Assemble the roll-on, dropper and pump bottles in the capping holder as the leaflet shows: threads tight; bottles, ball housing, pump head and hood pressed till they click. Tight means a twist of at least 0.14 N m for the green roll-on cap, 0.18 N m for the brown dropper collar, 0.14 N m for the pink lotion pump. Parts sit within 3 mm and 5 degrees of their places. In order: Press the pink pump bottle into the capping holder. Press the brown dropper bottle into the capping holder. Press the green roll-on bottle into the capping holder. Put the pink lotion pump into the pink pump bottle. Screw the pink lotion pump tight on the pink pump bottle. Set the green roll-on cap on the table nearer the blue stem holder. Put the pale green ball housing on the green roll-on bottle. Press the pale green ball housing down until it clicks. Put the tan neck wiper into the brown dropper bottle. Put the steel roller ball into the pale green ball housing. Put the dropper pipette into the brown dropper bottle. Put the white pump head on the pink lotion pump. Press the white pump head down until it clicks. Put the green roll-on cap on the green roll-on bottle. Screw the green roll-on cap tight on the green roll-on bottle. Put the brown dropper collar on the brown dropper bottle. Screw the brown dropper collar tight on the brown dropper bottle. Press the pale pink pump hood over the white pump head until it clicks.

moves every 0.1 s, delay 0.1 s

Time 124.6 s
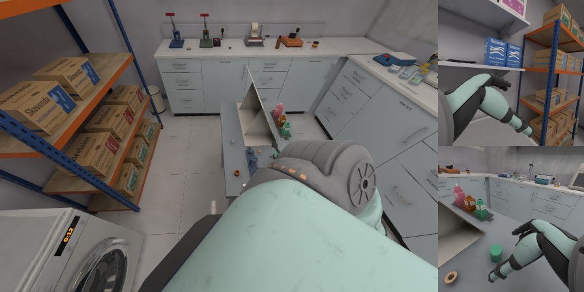C551 R578648357483579559596501526055t513493604i512585605m506536563e587604256 L372546194491546588591540489080t513510603i518411604m503411605e449572117 E451551

R472501518498486499500t500512500i500490500e509499520
R468502520498483499500t500513500i500491499e513496524
R465502522499482500500t500513500i500490500e511497527
R465502523499482500500t500505500i500490500e508498530
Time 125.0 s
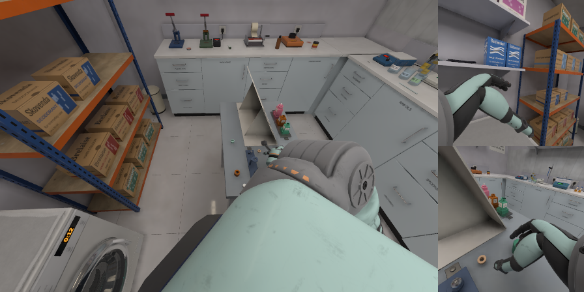C551 R565649364473580553589500546033t513509604i513572605m506536563e589605264 L372546194491546588591540489080t513510603i518411604m503411605e449572117 E451551

R464501523499482499500t500503500i500495500e507498532
R464501523499482499500t500501500i500496500
R464502523498481499500t500502500
R464502523498481499500t500501500i500496500
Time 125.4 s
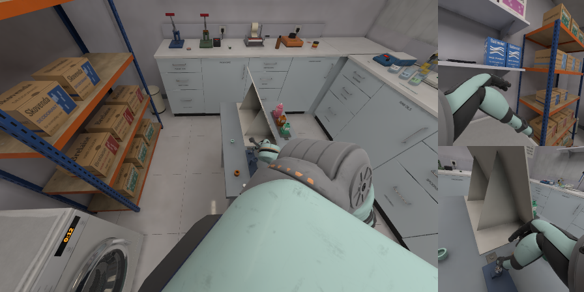C551 R549651374461582542573500568024t513513605i513564605m506536563e591605278 L372546194491546588591540489080t513510603i518411604m503411605e449572117 E451551

R465501523499482499500t500508499i501490498m500500498e501493539
R467501521499483499500t500501500i500501500m500501500e501491538
R471501519499483499500i500503500e501489535
R476501516500486499500e499491529
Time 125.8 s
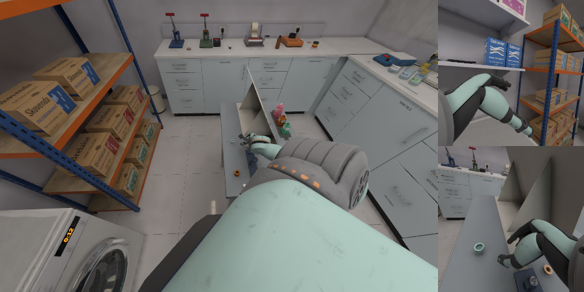C551 R533652382453583529552500585018t513517604i513559605m506537562e591602294 L372546194491546588591540489080t513510603i518411604m503411605e449572117 E451551

R480500512500490499500t500499500i500502500
R487499507
R494498504500498500500
R498499501
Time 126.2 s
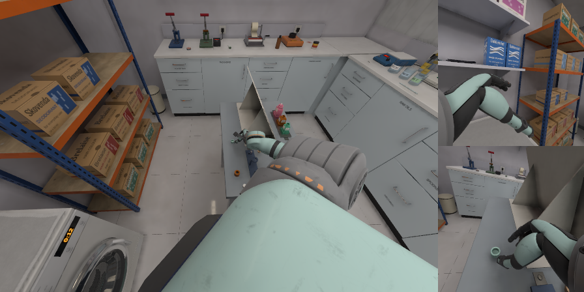C551 R526652386451584523542500591022t513516604i513563605m506537562e590600304 L372546194491546588591540489080t513510603i518411604m503411605e449572116 E451551

hold
hold
hold
R496505502
R493510503t500503500i500498500
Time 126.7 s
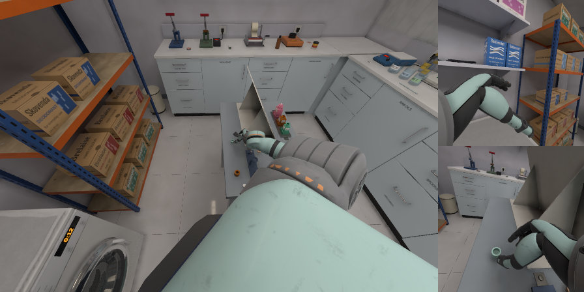C551 R526652386450584523541500591022t513516604i513563605m506537562e590600304 L372546194491546588591540489080t513510603i518411604m503411605e449572117 E451551

R492511504
R492510504t500507499i500494499m500499498
R493509503t500502500i500497500m500499500
R495507503t500503500i500497500
